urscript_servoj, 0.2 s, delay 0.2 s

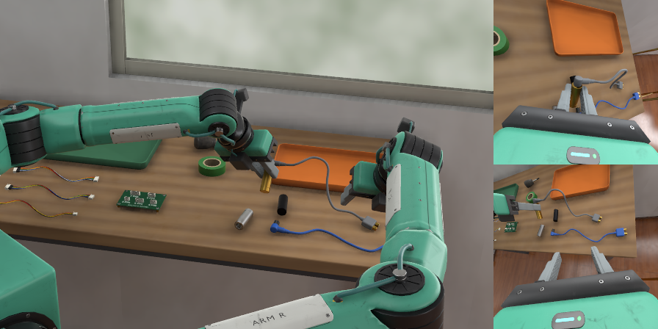R joints 98 32 -95 66 -62 56 -16, 805 -135 975, 31 58 -75, 72 -66 -21, 60. L joints 83 24 -77 71 -123 67 67, 843 130 914, 60 -9 -79, 22 -93 28, 19. Torso joints 520. Camera -264 -823 1736, 65 59 -48, 68 -73 3
servoj([1.7039, 0.5584, -1.6638, 1.1564, -1.0813, 0.9720, -0.2721]) # right
rq_move(115) # right
servoj([1.4468, 0.4245, -1.3427, 1.2380, -2.1406, 1.1741, 1.1657]) # left
rq_move(211) # left
set_torso([0.520])

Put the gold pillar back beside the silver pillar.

servoj([1.7034, 0.5580, -1.6633, 1.1552, -1.0813, 0.9725, -0.2732]) # right
servoj([1.4472, 0.3915, -1.2764, 1.1129, -2.0395, 1.3555, 1.4455]) # left
rq_move(255) # left
